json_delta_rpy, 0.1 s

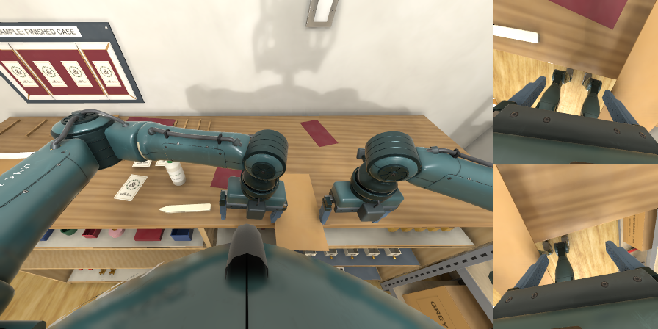R 306 -241 81, 1 -11 -99, -2 -99 11, 108. L 310 -5 82, 1 12 -99, -1 -99 -12, 108. Base. Head 0 48. Camera 108 0 488, 67 0 -74, 0 -100 0

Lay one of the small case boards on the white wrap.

{"right": {"position": {"x": 0.6, "y": 0.9, "z": 20.7}, "grip": 1.00}, "left": {"position": {"x": 1.0, "y": 0.9, "z": 21.0}, "rotation": {"roll": -0.1, "pitch": 0.2, "yaw": 0.0}, "grip": 1.00}}
